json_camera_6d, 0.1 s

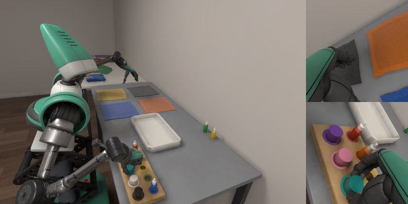R -102 288 737, -5 90 43, 42 -38 83, 25, tips 15 26 124, 24 67 125, 6 66 125, -10 43 56, -22 42 51. L -177 -165 1346, -4 91 42, -81 22 -54, 96, tips 15 12 123, 21 -106 124, 4 -106 125, -13 -107 122, -28 -104 102. Base. Camera 1446, 5 -90 -43
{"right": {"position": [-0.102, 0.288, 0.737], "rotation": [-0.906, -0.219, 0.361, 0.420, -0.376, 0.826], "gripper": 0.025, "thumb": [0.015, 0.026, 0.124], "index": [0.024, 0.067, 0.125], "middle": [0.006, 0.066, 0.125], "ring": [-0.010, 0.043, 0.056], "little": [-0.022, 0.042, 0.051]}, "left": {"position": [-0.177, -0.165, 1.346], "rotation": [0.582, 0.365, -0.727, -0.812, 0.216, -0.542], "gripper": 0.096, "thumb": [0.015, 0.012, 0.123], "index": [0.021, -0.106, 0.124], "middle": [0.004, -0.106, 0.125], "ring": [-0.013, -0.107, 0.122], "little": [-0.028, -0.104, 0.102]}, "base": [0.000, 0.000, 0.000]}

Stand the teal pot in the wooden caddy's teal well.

{"right": {"position": [-0.102, 0.288, 0.737], "rotation": [-0.906, -0.219, 0.362, 0.420, -0.376, 0.826], "gripper": 0.010, "thumb": [0.015, 0.036, 0.122], "index": [0.023, 0.061, 0.124], "middle": [0.006, 0.061, 0.124], "ring": [-0.010, 0.043, 0.055], "little": [-0.021, 0.041, 0.051]}, "left": {"position": [-0.177, -0.165, 1.346], "rotation": [0.582, 0.365, -0.727, -0.812, 0.216, -0.541], "gripper": 0.096, "thumb": [0.015, 0.012, 0.123], "index": [0.021, -0.106, 0.124], "middle": [0.004, -0.106, 0.125], "ring": [-0.013, -0.107, 0.122], "little": [-0.028, -0.104, 0.102]}, "base": [0.000, 0.000, 0.000]}
